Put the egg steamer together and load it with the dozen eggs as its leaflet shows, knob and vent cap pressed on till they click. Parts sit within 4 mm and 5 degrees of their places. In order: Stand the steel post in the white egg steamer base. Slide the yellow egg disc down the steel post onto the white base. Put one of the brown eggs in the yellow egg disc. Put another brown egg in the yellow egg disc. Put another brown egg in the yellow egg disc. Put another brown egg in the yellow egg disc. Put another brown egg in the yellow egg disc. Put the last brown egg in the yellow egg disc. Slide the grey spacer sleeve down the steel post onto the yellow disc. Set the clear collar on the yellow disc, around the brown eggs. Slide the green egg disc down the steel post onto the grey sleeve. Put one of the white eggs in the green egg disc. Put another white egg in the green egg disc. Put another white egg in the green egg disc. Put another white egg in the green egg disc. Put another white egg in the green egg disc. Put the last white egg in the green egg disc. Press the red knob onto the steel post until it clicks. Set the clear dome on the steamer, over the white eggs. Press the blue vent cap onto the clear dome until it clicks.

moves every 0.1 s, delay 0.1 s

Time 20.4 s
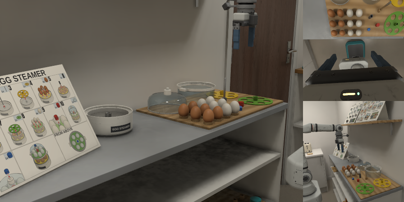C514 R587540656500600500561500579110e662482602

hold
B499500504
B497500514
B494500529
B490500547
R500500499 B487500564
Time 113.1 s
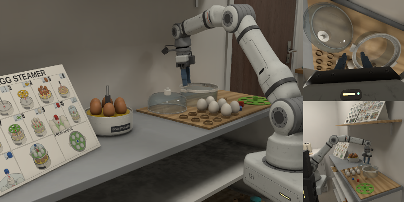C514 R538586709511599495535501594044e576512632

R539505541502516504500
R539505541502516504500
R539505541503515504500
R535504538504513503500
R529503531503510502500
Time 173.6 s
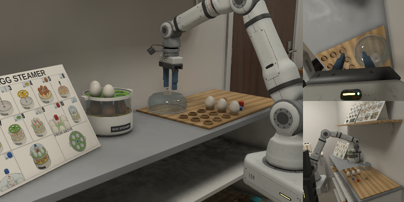C514 R519583670499600500453500588054e577495605

R550512525500513499500
R550513525500513500500
R550513525500513500500
R550512525500513499500
R549512525500513499500
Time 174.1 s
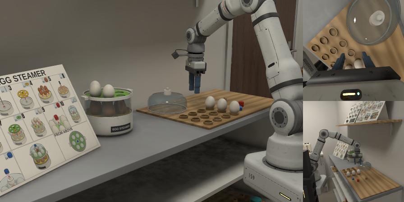C514 R545590684499600500475500597054e586494610

R541511521501510499500
R531508516501507500500
R517504508
hold
R500500500500500499500
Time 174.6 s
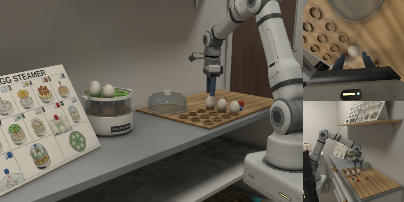C514 R561594692499600500488500599054e592495615

R499499500
hold
hold
hold
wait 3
R500511500
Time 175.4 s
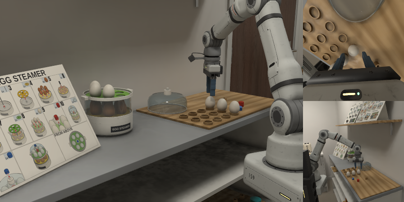C514 R561594692500600500488500599054e592495615

R500523500
R500528500
R500525500
R500514500
hold
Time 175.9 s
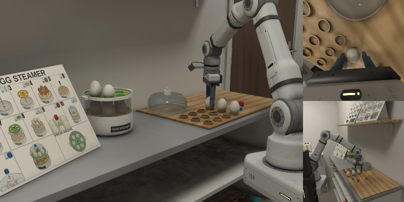C514 R561604692500600500488500599054e590497619

hold
R500500499
R500500500500500500495
hold
R500500500
hold
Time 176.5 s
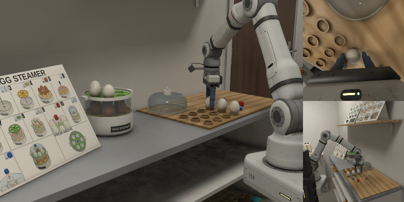C514 R561605692500600500488500599049e590498619

R500500500500500500495
hold
R500500500500500500495
hold
R499498500
R498488499
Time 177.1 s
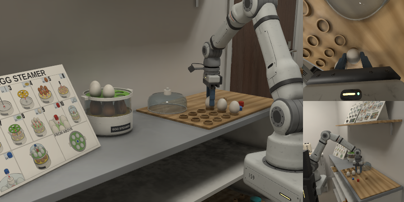C514 R561605692500600500488500599042e590498619

R495477498500500500495
R484472491
R470473485
R458478479500499500500
R453482477
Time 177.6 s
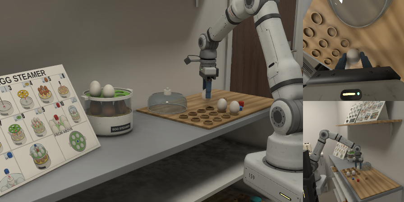C514 R554595689500600500488500599042e589495614

R451484476
R451485476500499500500
R451485476
R451486476500499501500
R451486476499499501500
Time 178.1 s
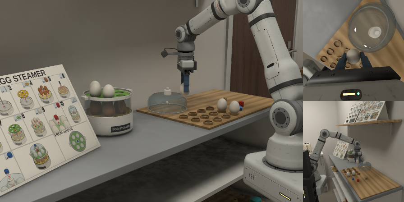C514 R530586676501600501486499599042e582494607

R451486476
R451485476
R451486475500499500500
R451486475
R451486476
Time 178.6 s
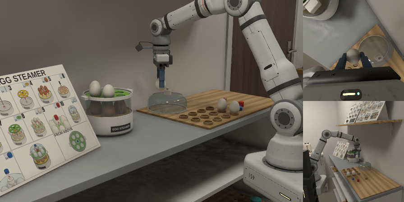C514 R504579663500600500485500599042e571497604

R451486476500499501500
R451486476
R451487475
R451490475499499500500
R450494475
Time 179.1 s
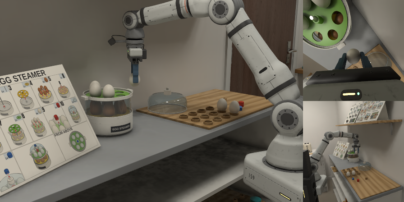C514 R479571650500600500484500599042e558503602

R451499476500499500500
R459502480
R470504485500499501500
R484502492
hold
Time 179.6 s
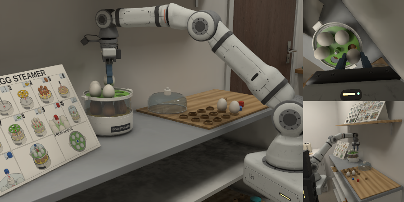C514 R457571639501600500482500598042e541516601

R500499500
hold
hold
hold
R501506500
R501513500
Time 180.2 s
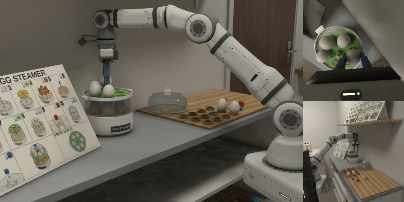C514 R456571638500600500482500598042e540517601

R501514500
R501510500
hold
R500501500
hold
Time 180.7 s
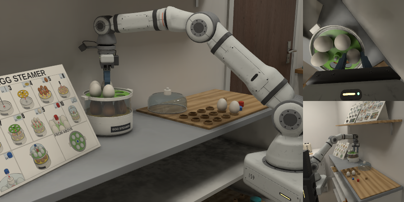C514 R456576638500600500482500598042e541517601

hold
R500501500500500500512
hold
hold
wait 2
R500499500
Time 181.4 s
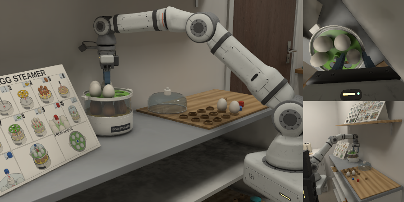C514 R456577638500600500482500598054e541517601

R500493500
R500481500
R506476502
R517481506
R531492511500501500500
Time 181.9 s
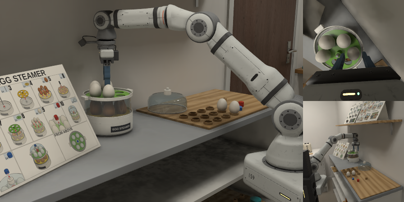C514 R456571638500600500482500598054e541516601

R543501516
R549507518500501500500
R551509518
R551510518
R551511518500501499500
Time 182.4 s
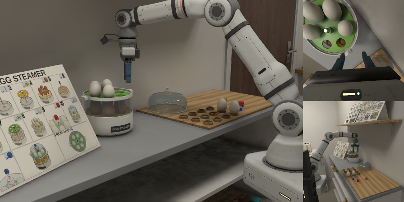C514 R478571646499600500483500599054e558503601

R551512519
R550512519
R551511518500501500500
R551511518
R551511518
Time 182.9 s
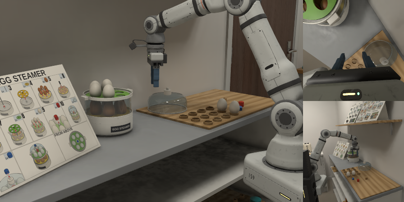C514 R504577656500600500485500599054e573494600

R550511519
R550511518500501499500
R551511518
R551512518
R551512519501501500500
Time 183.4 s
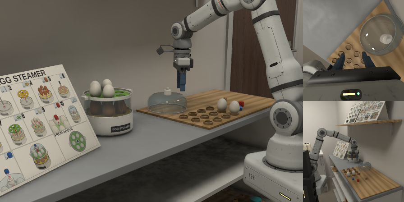C514 R530584666500600500486500599054e585490600

R550512519
R550512518
R551512518500501499500
R551511518
R546510516
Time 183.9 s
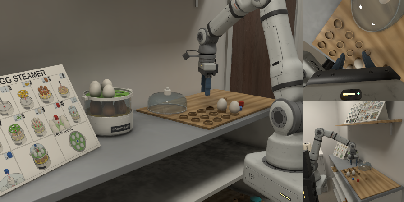C514 R556590676499600500487500599054e594489603

R536508513
R523506509
R510503504
hold
hold
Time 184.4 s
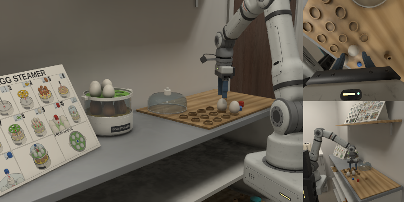C514 R572594682500600500487500599054e598490606

R500511500
R500523500
R500528500
R500524500
R500514500
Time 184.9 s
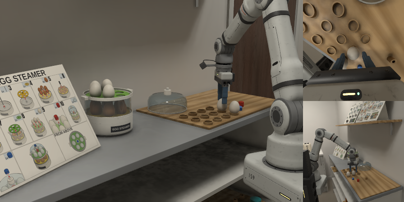C514 R572601682500600500487500599054e597491609

R500505500
hold
hold
R500500500500501500495
hold
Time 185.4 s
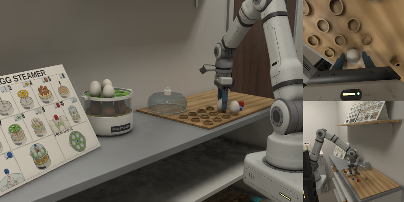C514 R572605682500600500487500599054e596492611

R500500500500500500500
R500500500500500500495
R500500500500500500495
R500500500500500500495
R500500500500500500495
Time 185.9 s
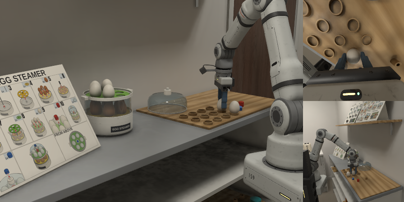C514 R572605682500600500488500599044e596492611

hold
R500498500
R499488499500499500495
R495476497500498500500
R483472490500493500500
R470474483500488500500
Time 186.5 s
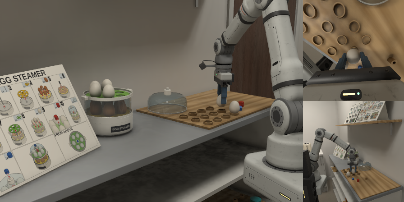C514 R571599681500600500486500599042e597491608

R459479477500486500500
R455482474500486500500
R453485473499485500500
R452486472499485501500
R452486472500486501500
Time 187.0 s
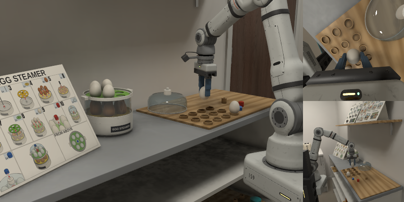C514 R549589668501600500461500592042e593488599

R452486472500486501500
R452486473499485500500
R452486473499485500500
R452486472500486501500
R452486472500486501500
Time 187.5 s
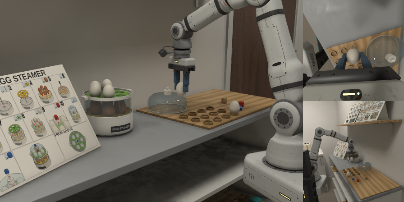C514 R525582654501600500439500579042e587488594

R453486473499486500500
R452487473499486500500
R452487472500486501500
R453486472500485501500
R453487473500485501500
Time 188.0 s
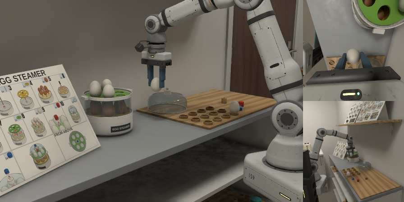C514 R500574639500600501421500561042e577491592

R452489473499486500500
R452492472499486500500
R453496472500486500500
R460501477500489501500
R470504483500492501500
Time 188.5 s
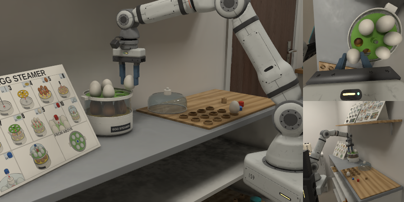C514 R476570624501600500408501539042e562497590

R484503491
hold
hold
hold
hold
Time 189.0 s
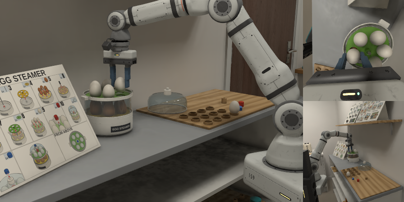C514 R470571621500600500406500534042e556500590

hold
R500506500
R500513500
R500514500
R501510500
R501505500
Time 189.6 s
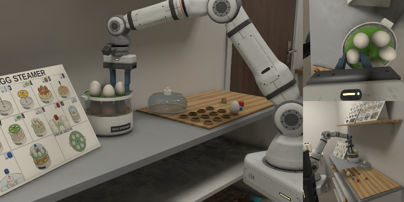C514 R470576621500600500406500534042e556500590

hold
hold
R500501500500499500512
hold
hold
hold
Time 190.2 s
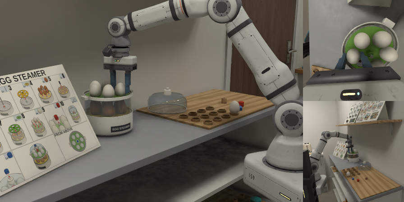C514 R470576621500600500406500534046e556500590

hold
hold
R500493500
R500481501
R506474504500504500500
R516477510500509500500
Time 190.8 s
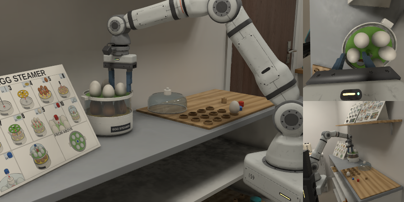C514 R470573621500600500406500533054e556500590

R528486516500514500500
R540497521500516500500
R547505522500517500500
R550509522500517500500
R550511521500517499500
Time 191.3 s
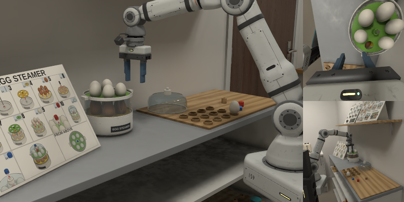C514 R486568629499600500416499555054e568494590

R550512521500517499500
R549512521500517500500
R549512520500516500500
R550512520500516499500
R550513521500516499500
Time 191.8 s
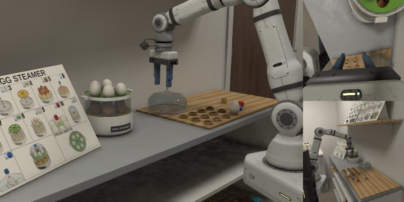C514 R511575641499600500437500577054e583488589

R550512521500517499500
R550512521500517499500
R549512521501516500500
R549513521501516500500
R550513520500517499500
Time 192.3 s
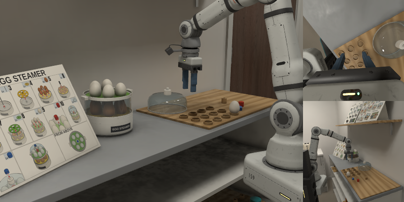C514 R537581652499600500462500593054e594486589

R550513520500517499500
R549513521500516499500
R549512521500516499500
R550513521500516499500
R550513521501517499500
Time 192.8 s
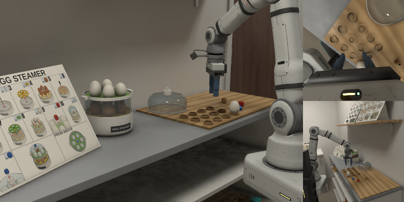C514 R563588663500600499491501600054e600485591

R545512519501515499500
R535509516500511500500
R523506510500506500500
R511503505
hold
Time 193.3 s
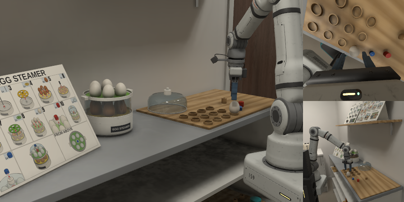C514 R583593671499600500514501599054e603486596

hold
hold
hold
R499511500
R499523500
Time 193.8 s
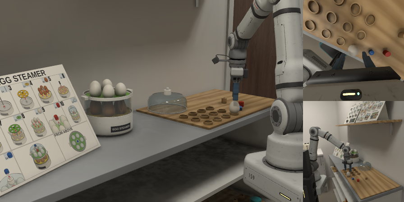C514 R584594672500600500514500599054e603486596

R500528499
R500524499
R500514499
R500505500
hold
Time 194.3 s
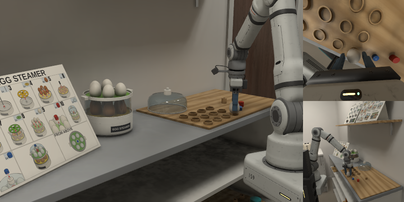C514 R583605672500600500514500599054e602488602

hold
R500500500500500500495
hold
hold
R500500500500500500495
hold
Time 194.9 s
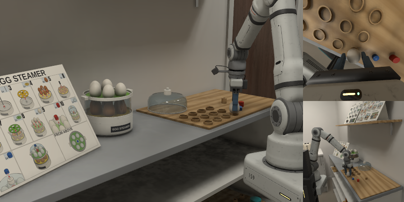C514 R583605672500600500514500599049e602488602

R500500500500500500495
hold
hold
R500498500500500500495
R499488499
R495476498500502500500
